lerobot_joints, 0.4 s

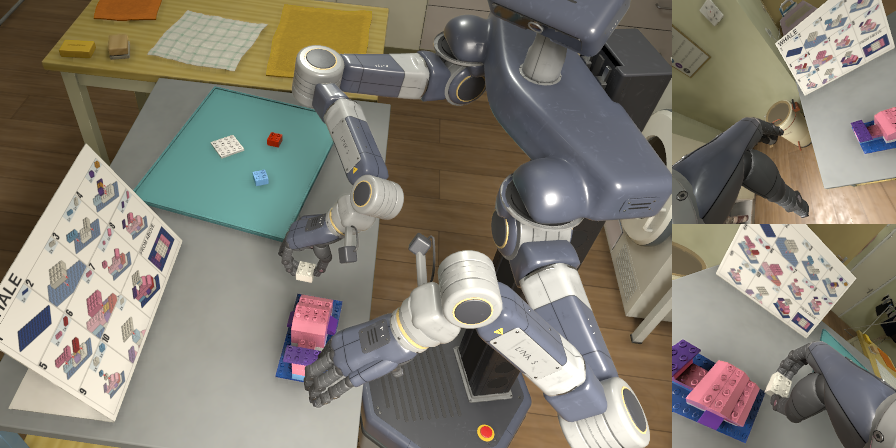R joints -11 95 -97 89 62 -100 117, 426 96 126, 0 0 -100, 95 -33 0, 26, tips 15 26 124, 24 67 125, 6 67 125, -10 42 56, -22 41 51. L joints 89 82 -48 108 85 -97 13, 391 405 280, 0 0 -100, -100 0 0, 96, tips 15 12 123, 21 -106 124, 4 -106 125, -13 -107 122, -28 -104 102. Torso joints 543. Base. Camera 508 794 1034, -13 -66 -74, -99 13 5
{"right_j1.pos": -10.7, "right_j2.pos": 95.0, "right_j3.pos": -97.2, "right_j4.pos": 89.0, "right_j5.pos": 62.0, "right_j6.pos": -100.5, "right_j7.pos": 117.1, "right_grip.pos": 27, "right_thumb_x.pos": 15.2, "right_thumb_y.pos": 26.2, "right_thumb_z.pos": 124.0, "right_index_x.pos": 23.7, "right_index_y.pos": 67.3, "right_index_z.pos": 125.2, "right_middle_x.pos": 6.3, "right_middle_y.pos": 67.1, "right_middle_z.pos": 125.2, "right_ring_x.pos": -10.0, "right_ring_y.pos": 42.3, "right_ring_z.pos": 56.0, "right_little_x.pos": -21.7, "right_little_y.pos": 41.3, "right_little_z.pos": 50.7, "left_j1.pos": 89.0, "left_j2.pos": 81.5, "left_j3.pos": -47.6, "left_j4.pos": 108.1, "left_j5.pos": 84.5, "left_j6.pos": -97.2, "left_j7.pos": 13.1, "left_grip.pos": 100, "left_thumb_x.pos": 15.1, "left_thumb_y.pos": 12.0, "left_thumb_z.pos": 123.1, "left_index_x.pos": 21.1, "left_index_y.pos": -105.7, "left_index_z.pos": 124.2, "left_middle_x.pos": 4.0, "left_middle_y.pos": -106.2, "left_middle_z.pos": 125.3, "left_ring_x.pos": -12.5, "left_ring_y.pos": -106.9, "left_ring_z.pos": 121.5, "left_little_x.pos": -28.1, "left_little_y.pos": -104.4, "left_little_z.pos": 102.2, "t1.pos": 543.4, "forward.pos": 0.0, "left.pos": 0.0, "turn_left.pos": 0.0}

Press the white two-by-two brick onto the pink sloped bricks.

{"right_j1.pos": -23.2, "right_j2.pos": 93.5, "right_j3.pos": -96.9, "right_j4.pos": 74.9, "right_j5.pos": 61.3, "right_j6.pos": -99.9, "right_j7.pos": 113.9, "right_grip.pos": 12, "right_thumb_x.pos": 17.1, "right_thumb_y.pos": 48.6, "right_thumb_z.pos": 117.0, "right_index_x.pos": 22.4, "right_index_y.pos": 56.1, "right_index_z.pos": 122.3, "right_middle_x.pos": 5.5, "right_middle_y.pos": 55.7, "right_middle_z.pos": 120.9, "right_ring_x.pos": -10.1, "right_ring_y.pos": 42.6, "right_ring_z.pos": 55.7, "right_little_x.pos": -21.4, "right_little_y.pos": 41.3, "right_little_z.pos": 50.7, "left_j1.pos": 88.9, "left_j2.pos": 81.5, "left_j3.pos": -47.6, "left_j4.pos": 108.2, "left_j5.pos": 84.5, "left_j6.pos": -97.1, "left_j7.pos": 13.3, "left_grip.pos": 100, "left_thumb_x.pos": 15.1, "left_thumb_y.pos": 12.0, "left_thumb_z.pos": 123.1, "left_index_x.pos": 21.1, "left_index_y.pos": -105.7, "left_index_z.pos": 124.2, "left_middle_x.pos": 4.0, "left_middle_y.pos": -106.2, "left_middle_z.pos": 125.3, "left_ring_x.pos": -12.5, "left_ring_y.pos": -106.9, "left_ring_z.pos": 121.5, "left_little_x.pos": -28.1, "left_little_y.pos": -104.4, "left_little_z.pos": 102.2, "t1.pos": 544.0, "forward.pos": 0.0, "left.pos": 0.0, "turn_left.pos": 0.0}
